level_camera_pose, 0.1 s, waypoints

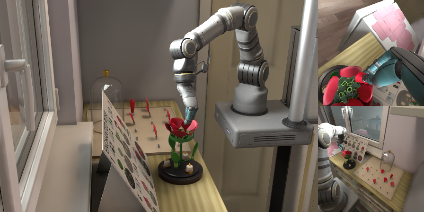R 97 501 1148, -7 96 28, 21 29 -93, 0, tips 13 32 104, 18 41 105, 3 44 105. Base. Camera 711, 0 37 93, 100 -1 0
R524625537493596528521529407000t500500500i500500500m500500500 B500500500

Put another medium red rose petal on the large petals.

R524625537493596528521529406000t502512496i499495498m500498499 B501500499
